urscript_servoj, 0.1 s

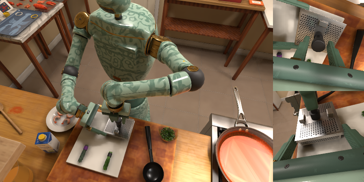R joints 59 -3 -45 71 -113 81 -81, 489 173 1001, -20 90 -38, 98 22 0, 103. L joints 122 46 -107 105 -107 105 -140, 476 226 1059, 0 0 -100, -30 95 0, 41. Torso joints 308. Base. Camera 754 462 1740, -54 -28 -79, -47 88 1
servoj([1.0364, -0.0448, -0.7893, 1.2380, -1.9780, 1.4220, -1.4091]) # right
rq_move(17) # right
servoj([2.1325, 0.8086, -1.8588, 1.8297, -1.8713, 1.8406, -2.4408]) # left
rq_move(160) # left
set_torso([0.308])
set_base([0.000, 0.000, 0.0000])

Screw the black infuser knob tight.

servoj([1.0365, -0.0449, -0.7895, 1.2366, -1.9776, 1.4222, -1.4112]) # right
rq_move(39) # right
servoj([2.1022, 0.8148, -1.8164, 1.8306, -1.9021, 1.8728, -1.9431]) # left
set_base([0.000, 0.000, 0.0003])
